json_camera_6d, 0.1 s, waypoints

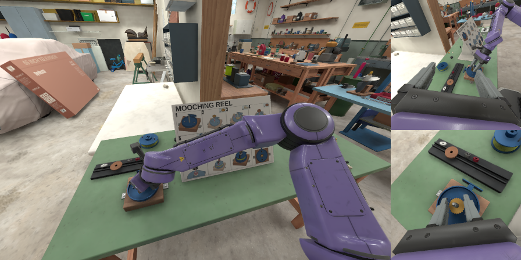R -196 182 472, -53 45 72, 52 -50 69, 37. L -427 28 265, 71 -11 70, 52 75 -41, 94. Base. Camera 495, 0 -81 -58
{"right": {"position": [-0.196, 0.182, 0.472], "rotation": [-0.674, -0.738, -0.031, 0.520, -0.503, 0.691], "gripper": 0.037}, "left": {"position": [-0.427, 0.028, 0.265], "rotation": [0.478, -0.657, -0.583, 0.520, 0.747, -0.414], "gripper": 0.094}, "base": [0.000, 0.000, 0.000]}

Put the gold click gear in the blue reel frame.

{"right": {"position": [-0.196, 0.195, 0.481], "rotation": [-0.673, -0.739, -0.026, 0.520, -0.498, 0.694], "gripper": 0.031}, "left": {"position": [-0.428, 0.028, 0.265], "rotation": [0.478, -0.657, -0.584, 0.520, 0.747, -0.414], "gripper": 0.094}, "base": [0.000, 0.000, -0.001]}
